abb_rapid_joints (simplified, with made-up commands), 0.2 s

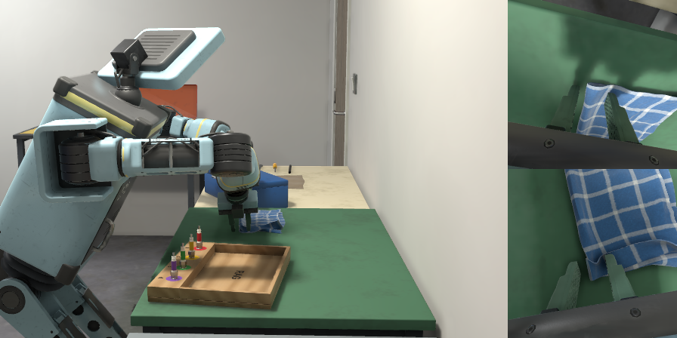R joints 121 0 -108 98 -101 42 13, 401 177 17, 6 51 -86, 100 0 7, 34. L joints 100 89 -85 115 -78 66 -69, 396 400 16, 6 -35 -94, 100 0 6, 34. Torso joints 386. Base. Camera 506 -1806 557, -3 98 -18, 100 3 0
T_ROB_R: MoveAbsJ [121.3,-0.4,-108.4,98.0,-100.6,41.7,12.8], v10, fine, tool0;
T_ROB_R: g_MoveTo 33.7;
T_ROB_L: MoveAbsJ [100.4,88.6,-85.5,115.3,-78.2,66.3,-69.1], v10, fine, tool0;
T_ROB_L: g_MoveTo 33.7;
Set_torso [385.9];
Set_base [0.0,0.0,0.0];

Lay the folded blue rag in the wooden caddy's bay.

T_ROB_R: MoveAbsJ [121.1,-0.6,-108.6,97.6,-100.4,41.7,12.6], v20, fine, tool0;
T_ROB_L: MoveAbsJ [100.2,88.5,-85.7,115.0,-78.3,66.1,-69.2], v10, fine, tool0;
T_ROB_L: g_MoveTo 33.8;
